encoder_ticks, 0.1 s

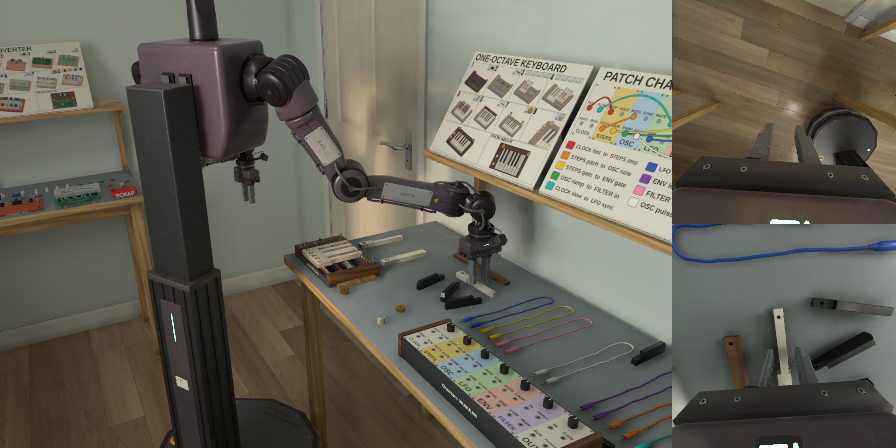R joints 20 18 48 53 18 -79 50, 391 -607 34, 0 0 -100, -88 48 0, 30. L joints 19 8 16 65 -19 -85 -16, 534 357 58, 0 0 -100, -29 -96 0, 31. Torso joints 890. Base. Camera -1061 -1163 804, 76 54 -37, 56 -83 -4
2276,2248,2591,2654,2258,1151,2620,30,2268,2135,2235,2784,1834,1082,1862,31,890,0,0,2048

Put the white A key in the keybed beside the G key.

2282,2252,2592,2639,2255,1160,2621,30,2268,2135,2235,2784,1834,1082,1863,31,890,0,0,2048
